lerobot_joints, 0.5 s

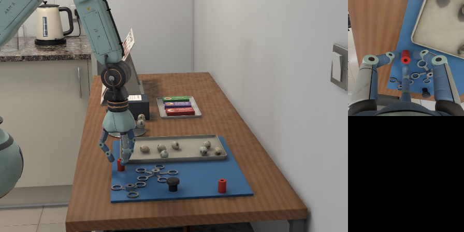R joints 34 31 125 12 18 -3, 311 -223 46, 1 0 -100, 75 -66 1, 36, tips 0 -26 146, 22 13 146, -22 13 146. Torso joints 290. Base. Camera -391 -1524 637, 54 79 -30, 82 -57 -1
{"j1.pos": 33.6, "j2.pos": 31.1, "j3.pos": 125.2, "j4.pos": 12.2, "j5.pos": 18.0, "j6.pos": -3.4, "grip.pos": 25, "thumb_x.pos": 0.0, "thumb_y.pos": -26.3, "thumb_z.pos": 146.4, "index_x.pos": 22.1, "index_y.pos": 13.2, "index_z.pos": 146.3, "middle_x.pos": -22.5, "middle_y.pos": 12.6, "middle_z.pos": 146.2, "t1.pos": 290.5, "forward.pos": 0.0, "left.pos": 0.0, "turn_left.pos": 0.0}

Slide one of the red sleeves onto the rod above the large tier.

{"j1.pos": 33.5, "j2.pos": 31.8, "j3.pos": 125.1, "j4.pos": 12.7, "j5.pos": 17.2, "j6.pos": -3.9, "grip.pos": 1, "thumb_x.pos": 0.0, "thumb_y.pos": -9.4, "thumb_z.pos": 142.6, "index_x.pos": 4.5, "index_y.pos": 2.9, "index_z.pos": 141.2, "middle_x.pos": -4.7, "middle_y.pos": 2.7, "middle_z.pos": 141.2, "t1.pos": 290.5, "forward.pos": 0.0, "left.pos": 0.0, "turn_left.pos": 0.0}
